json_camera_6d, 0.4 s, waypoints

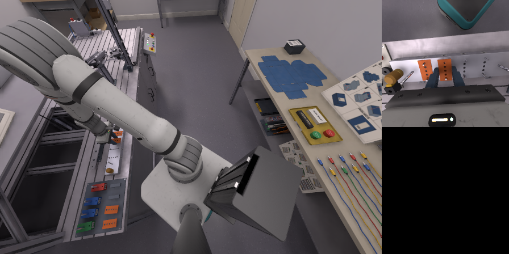R -448 78 749, 0 48 88, 14 87 -48, 31. Base. Camera 734, 0 -49 -87
{"arm": {"position": [-0.448, 0.078, 0.749], "rotation": [0.990, -0.121, 0.066, 0.138, 0.867, -0.479], "gripper": 0.031}, "base": [0.000, 0.000, 0.000]}

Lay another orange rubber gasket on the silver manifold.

{"arm": {"position": [-0.448, 0.081, 0.755], "rotation": [0.991, -0.119, 0.065, 0.135, 0.868, -0.477], "gripper": 0.000}, "base": [0.000, 0.000, -0.001]}
